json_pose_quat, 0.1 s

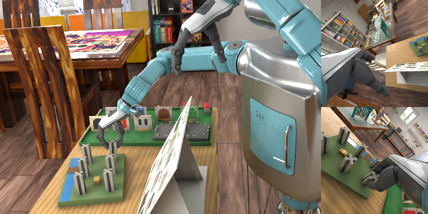R 527 -362 86, 3 0 -100, 90 -43 2, 21, tips 15 28 124, 21 63 125, 4 65 125. L 433 99 474, 0 0 -100, -100 0 0, 96, tips 15 12 123, 21 -106 124, 4 -106 125. Base. Camera 859 812 734, -38 -84 -40, -89 44 -8
{"right": {"position": [0.527, -0.362, 0.086], "rotation": [0.008, 0.845, 0.534, 0.010], "gripper": 0.021, "thumb": [0.015, 0.028, 0.124], "index": [0.021, 0.063, 0.125], "middle": [0.004, 0.065, 0.125]}, "left": {"position": [0.433, 0.099, 0.474], "rotation": [0.000, 0.707, -0.707, -0.001], "gripper": 0.096, "thumb": [0.015, 0.012, 0.123], "index": [0.021, -0.106, 0.124], "middle": [0.004, -0.106, 0.125]}, "base": [0.000, 0.000, 0.000]}

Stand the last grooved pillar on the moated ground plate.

{"right": {"position": [0.526, -0.360, 0.084], "rotation": [0.002, 0.846, 0.534, 0.011], "gripper": 0.006, "thumb": [0.015, 0.039, 0.121], "index": [0.021, 0.056, 0.123], "middle": [0.004, 0.060, 0.124]}}
